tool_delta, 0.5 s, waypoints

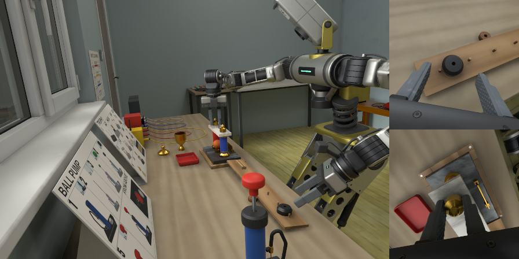R 71 308 1293, 0 100 0, 100 0 -8, 25. L 256 394 713, -71 65 27, 37 2 93, 68. Base. Camera 463, -2 25 97, 100 8 0

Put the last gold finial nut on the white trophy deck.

R499501500500500501511 L500500500 B500500500
